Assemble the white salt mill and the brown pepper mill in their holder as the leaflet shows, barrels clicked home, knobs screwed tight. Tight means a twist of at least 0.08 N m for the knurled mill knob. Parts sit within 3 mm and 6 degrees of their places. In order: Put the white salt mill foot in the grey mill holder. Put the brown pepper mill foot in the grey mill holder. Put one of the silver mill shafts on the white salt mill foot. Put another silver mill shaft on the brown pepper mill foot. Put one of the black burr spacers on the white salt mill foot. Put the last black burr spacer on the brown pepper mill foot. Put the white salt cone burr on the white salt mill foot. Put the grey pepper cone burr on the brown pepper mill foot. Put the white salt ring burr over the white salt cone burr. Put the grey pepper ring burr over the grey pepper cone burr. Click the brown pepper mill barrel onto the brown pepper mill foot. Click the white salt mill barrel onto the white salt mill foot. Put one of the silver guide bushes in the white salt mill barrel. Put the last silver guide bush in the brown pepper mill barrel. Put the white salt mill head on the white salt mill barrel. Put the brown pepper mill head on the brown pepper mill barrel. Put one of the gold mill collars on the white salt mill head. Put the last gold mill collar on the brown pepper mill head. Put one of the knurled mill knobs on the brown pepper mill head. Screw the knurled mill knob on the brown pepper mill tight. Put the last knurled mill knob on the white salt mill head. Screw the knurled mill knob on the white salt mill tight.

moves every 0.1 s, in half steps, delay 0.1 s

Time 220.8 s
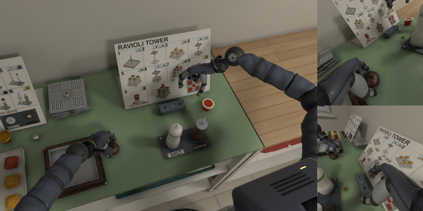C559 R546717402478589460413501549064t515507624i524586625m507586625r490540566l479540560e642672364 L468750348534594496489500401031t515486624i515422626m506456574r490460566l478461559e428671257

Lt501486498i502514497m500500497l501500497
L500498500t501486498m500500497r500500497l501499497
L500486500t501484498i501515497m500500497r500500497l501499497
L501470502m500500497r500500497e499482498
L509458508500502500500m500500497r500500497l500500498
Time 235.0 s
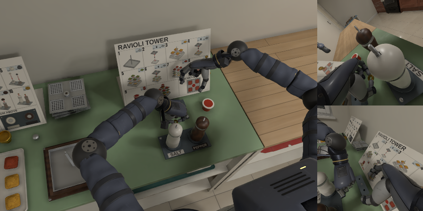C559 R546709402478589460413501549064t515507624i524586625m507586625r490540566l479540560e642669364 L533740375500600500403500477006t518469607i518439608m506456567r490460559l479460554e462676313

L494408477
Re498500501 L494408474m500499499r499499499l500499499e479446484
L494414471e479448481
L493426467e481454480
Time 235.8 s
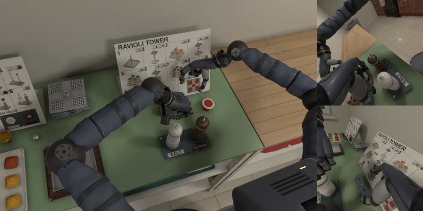C559 R546709402478589460413500549064t515507624i524586625m507586625r490540566l479540560e642669364 L530709362500600500403500477007t517469606i518439608m506455565r490458558l478459552e451657304

L495496478
L498500491
hold
hold
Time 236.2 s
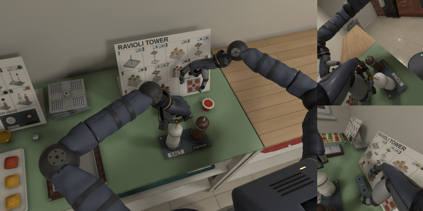C559 R546709402478589460413501549064t515507624i524586625m507586625r490540566l479540560e642669364 L529708358500600500403500477007t517469606i518439608m506455565r490458558l478459552e448657300

hold
L501502494
L501504492499502498500
L501504492
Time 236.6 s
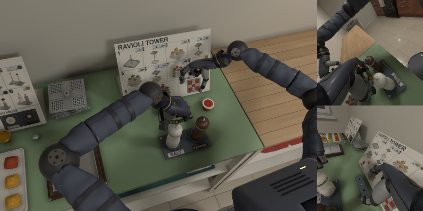C559 R546709402478589460413501549064t515507624i524586625m507586625r490540566l479540560e642669364 L529708357500600500403500477007t517469606i518439608m506455565r490458558l478459552e448657300

L501504494500500497500
L500506497
L500508497
L500510497
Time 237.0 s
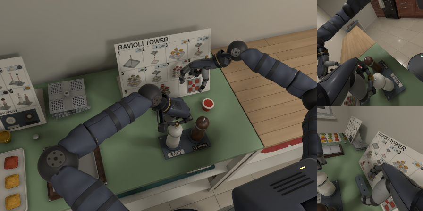C559 R546709402478589460413501549064t515507624i524586625m507586625r490540566l479540560e642669364 L529709357502600500403502477007t517469606i518439608m506455565r490458558l478459552e448658300

L500512500
L500516500
L500518500501500502500
L500516500
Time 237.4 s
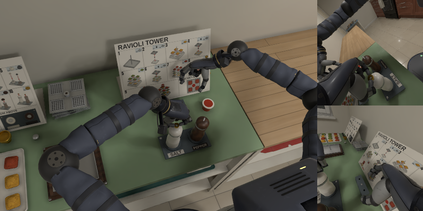C559 R546709402478589460413501549064t515507624i524586625m507586625r490540566l479540560e642669364 L529713356502600499403501477007t517469606i518439608m506455565r490458558l478459552e447660300

L500512500500500503500
hold
L500502500
hold
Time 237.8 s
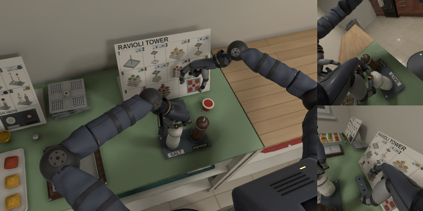C559 R546709402478589460413501549064t515507624i524586625m507586625r490540566l479540560e642669364 L529715356500600499403500477007t517469606i518439608m506455565r490458558l478459552e448660300

hold
L502500499
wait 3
Lt499499499i500503499
Lt500501500i500501500
Lt500502500i500498500
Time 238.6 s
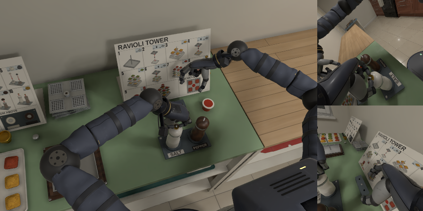C559 R546709402478589460413501549064t515507624i524586625m507586625r490540566l479540560e642669364 L529715356500600499403500477007t517469606i518439608m506455565r490458558l478459552e448660300

Lt500503501i500497500
Lt500504500i500495500
Lt500506501i499492500m500501504r500500502l500501502
Lt500504500m500500506r500500504l500500503
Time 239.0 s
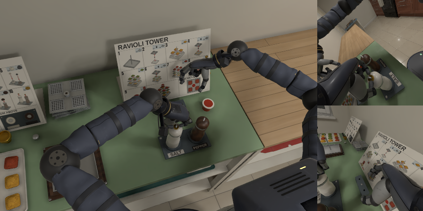C559 R546709402478589460413501549064t515507624i524586625m507586625r490540566l479540560e642669364 L529715356500600499403500477012t517472607i518436608m506455565r490458558l478459552e448660300

Li499497499m500501507r500501503l500501503
Lt500500499m500500505r500500502
Lm500500503r500500502l501502503
L501496504m500500502r500500502l501501503
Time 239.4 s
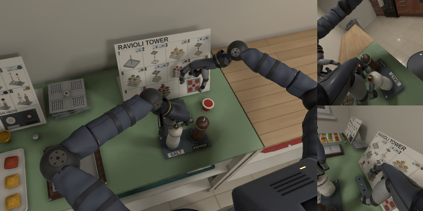C559 R546709402478589460413501549064t515507624i524586625m507586625r490540566l479540560e642669364 L529715356500600499403500477018t517476607i517430608m506456572r490459561l478460555e448660300

L499492514r500500502l501501503
L495486525r500500502e510490510
Re498494501 L492482535r500500502l500500502
L490478544
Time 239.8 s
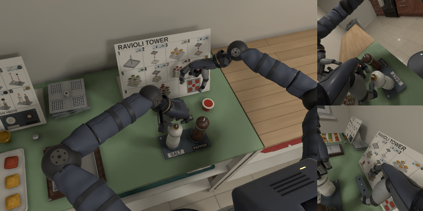C559 R546709402478589460413501549064t515507624i524586625m507586625r490540566l479540560e642669364 L529713359500600499403500477018t517476606i517430607m506456574r490459564l479461559e449660301

L488474551r500501501
L488474549r500501501
L490478542
L493484529
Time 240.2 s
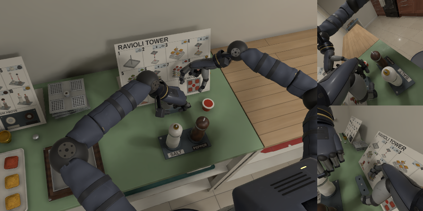C559 R546709402478589460413501549064t515507624i524586625m507586625r490540566l479540560e642668364 L526708369500600499403500477018t517476606i517430607m506456574r490460566l478461560e453658306

hold
hold
hold
Rt500499500i500502500m500499500
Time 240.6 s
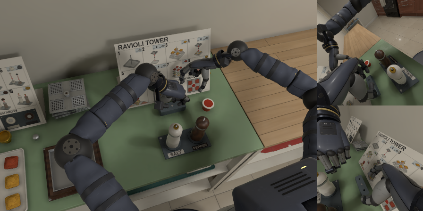C559 R546709402478589460413501549064t515507624i524586625m507586625r490540566l479540560e642668364 L526706373500600499403500477018t517476606i517430607m506456574r490460566l478461560e455658307

Rt500495501i498506501m499488496
Rt500489500i495513500m498467479
Rt500485499i494515499m499462462
Rt500486498i494512498m501474460
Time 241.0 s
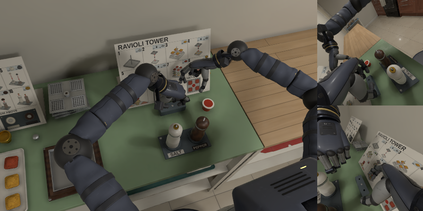C559 R546709402478589460413501549065t515501625i521594626m505569618r490540566l479540560e642668364 L526706373500600499403500477018t517476606i517430607m506456574r490460566l478461560e455658307

hold
Rm501497490
Rm500499494
Rm500500496
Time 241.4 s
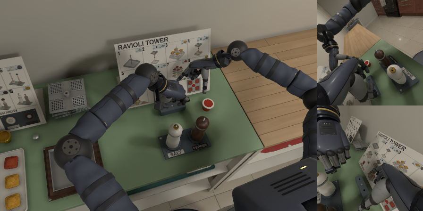C559 R546709402478589460413501549071t515488623i515605624m506543579r490540566l479540560e642668364 L526706373500600500403500477018t517476606i517430607m506456574r490460566l478461560e455658307

hold
hold
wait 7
R520498502502504499500t500510501i500495501 L500482500
R540498508505510496500t500516501i500488501 L500462500
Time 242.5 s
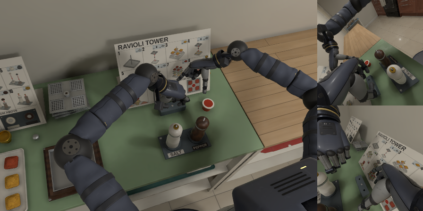C559 R546709402478589460413501549072t515487623i515605624m506543575r490540566l479540560e642668364 L526706373500600500403500477018t517476606i517430607m506456574r490460566l478461560e455658307

R564498515507514496500t500515498i500488500 L502442499
R577498522509516495500t500512493i500492498 L502430499e506464498
R586498535511520491500t501512485i500490487 L501426502e509460498
R585500547512522490500t500510486i500488483 L500428500e511466501
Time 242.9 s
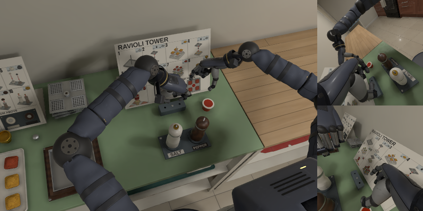C559 R558709405477591466418500557046t515506621i515590625m506543575r490540566l479540560e652667359 L525695373500600500403500477018t517476606i517430607m506456574r490460566l478461560e456653307

R579500559512524490500t501511490i501490486e532486482 L500442500e510472500
R573500570511524488500t501510496i501490494e515486490 L500458500
R563504577511524488500t501507497i500499501m500500499e500490500 L500476500
R554516582511524488500t501513496i501493497m500500497r500500497l500500498e489494506
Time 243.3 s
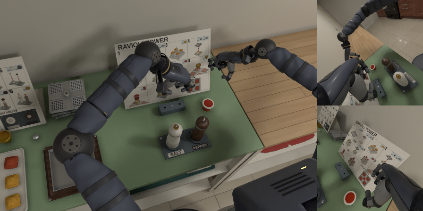C559 R576709418479596479429501570024t517520607i516575608m506543575r490540566l479540560e659665355 L526682373500600500403500477018t517476606i517430607m506456574r490460566l478461560e458647307

R542534582510526487500t500501500i501497499m500500499r500500499l500499500e477502513
R529552580510526484500m500500501r500500501
R514570571510526484500t500497501i501497500m500500501r500500501l500500501
R502580563510526487500t500508497i501489496m500500498r500501498l500501498
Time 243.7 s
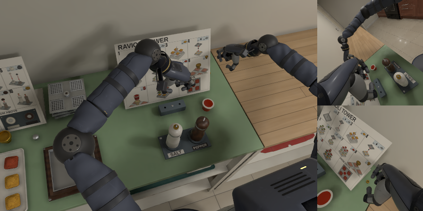C559 R586716436486598489444502583016t517526606i517571607m506543573r490540565l479539559e655665358 L526681373500600500403500477018t517476606i517430607m506456574r490460566l478461560e458646307

R493584555510524487500t500499500i499500500m500500501r500501500l500501500
R491582549507520486500m500500501r500500501l500500501
R490572542507518489500i499506502e441522520
R491562536505516491500
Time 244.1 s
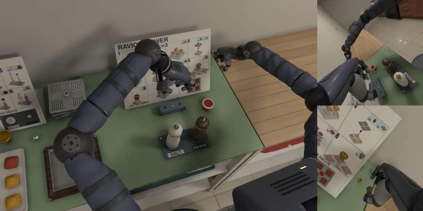C559 R586733449494600496459502591014t517526606i517568607m506543574r490541565l478540559e643671363 L526681373500600500403500477018t517476606i517430607m506456574r490460566l478461560e458646307

R492546528506512492500
R495534519505508493500
R498518510
hold
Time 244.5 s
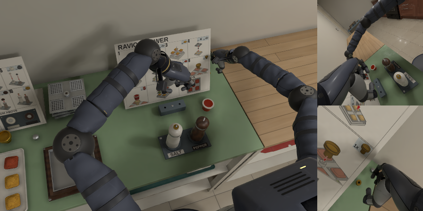C559 R585744455500600499468501595018t517524606i517570607m506543574r490540566l478539560e633675366 L525681373500600500403500477018t517476606i517430607m506456574r490460566l478461560e458646307

hold
hold
hold
R487516497
R476532493
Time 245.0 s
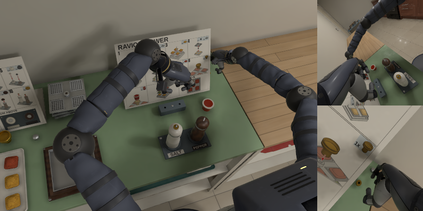C559 R585745456500600500468500595018t517524606i517570607m506543574r490540566l478539560e632675366 L526681373500600500403500477018t517476606i517430607m506456574r490460566l478461560e458646307

R474538490500502500500
R481536492
R489530496501500502500
R496524498
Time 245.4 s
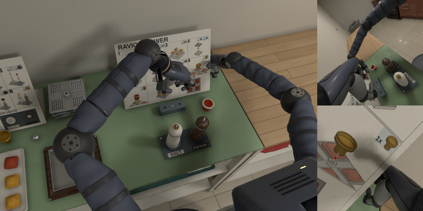C559 R580752454500600500469500595018t517524606i517570607m506543574r490540566l478539560e628679366 L525681373500600500403500477018t517476606i517430607m506456574r490460566l478461560e458646307

hold
hold
R500500500
hold
Rt500504500i500496500
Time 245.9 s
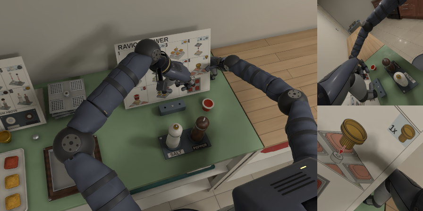C559 R580755454500600500469500595018t517524606i517570607m506543574r490540566l478539560e627681366 L526681373500600500403500477018t517476606i517430607m506456574r490460566l478461560e458646307

Rt500505500i500495500
hold
Ri500495500
Ri500495500
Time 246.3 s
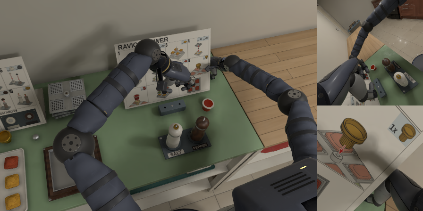C559 R580755454500600500469500595011t517529606i517566608m506543574r490540566l478539560e627681366 L526681373500600500403500477018t517476606i517430607m506456574r490460566l478461560e458646307

Rt501502500i501495500
Rt501503500i501495500
Rt500502500i500499500
Rt500501499i500498498m500500499r500500499l501500499
Rt500502498i500496497m500500497r500500497l501500497
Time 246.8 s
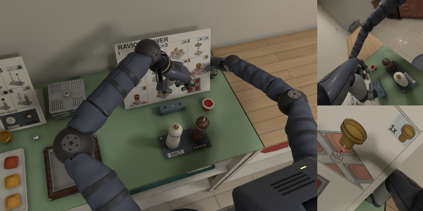C559 R580755454500600500469500595007t518530607i518561608m506543574r490540566l478539560e627681366 L526681373500600500403500477018t517476606i517430607m506456574r490460566l478461560e458646307

R500498500
R500486500t500503499i501495499m500500497r500500497l500500497
R500470500i501496499m500500497r500500497
R506454498500496500500t500501499i501497499m500500497r500500497l500500498
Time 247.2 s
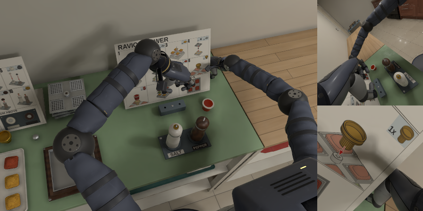C559 R580754454500600500469500595007t518531606i518561608m506543571r490540563l479539557e628681366 L526681373500600499403500477018t517476606i517430607m506456574r490460566l478461560e458646307

R512440495500490500500m500500497r500501498l500501498e532464497
R519428492500484500500m500500499l500501499e542460494
R527416488498478501500e548460492
R533406486498472501500
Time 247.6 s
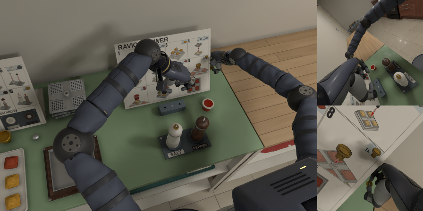C559 R582742453500600501462499593006t518531606i519561608m506543567r490541560l479540554e634674366 L525681373500600499403500477018t517476606i517430607m506456574r490460566l478461560e458646307

R533398483500470500500
R531398475500468500500t500502499
R525402461498466501500i500496498
R513422440497464500500t500503499m500501499r499501499l500500499
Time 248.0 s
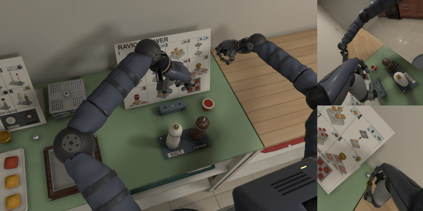C559 R589721449500600501443499582006t518531606i519561608m506543568r490541560l478540554e646666362 L526681373500600499403500477018t517476606i517430607m506456574r490460566l478461560e458646307

R501444422499462498500m500501498e554478471
R486470408500464500500i501495498r500501498l500501498e556484467
R475488397498466501500m500500498
R471496392497468500500
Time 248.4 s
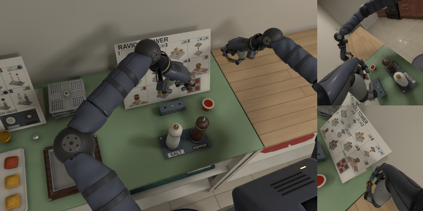C559 R590708434500600501423499564007t518531607i518561608m506544566r490542559l478541553e658662356 L526681373500600499403500477018t517476606i517430607m506456574r490460566l478461560e458646307

R471500392497468500500
R468502392498468501500
R468502392498468501500
R463500396497468500500
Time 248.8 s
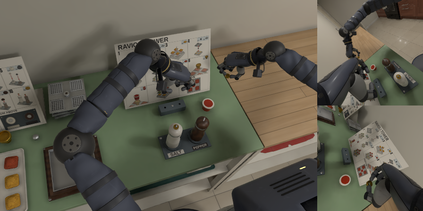C559 R583707411500600501410499544007t518531607i518561608m506544565r490542558l478541552e666663350 L526681373500600499403500477018t517476606i517430607m506456574r490460566l478461560e458646307

R457500401497466500500e506496495
R448502403497468500500e495494504
R441502406498472501500e488496510
R437502417498474501500t499502498i500496498e477498519
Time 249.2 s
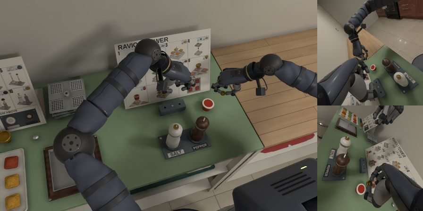C559 R575707389500600501402500521007t518531607i518561608m506544565r490542558l478541552e668662348 L526681373500600500403500477018t517476606i517430607m506456574r490460566l478461560e458646307

R439500429498474501500t499503498e466496525
R443500440497478500500i501496498e466492525
R452500451500482500500t500501498i501497498m500500501r500500501l501499501e467494522
R462498464500486500500m500500502
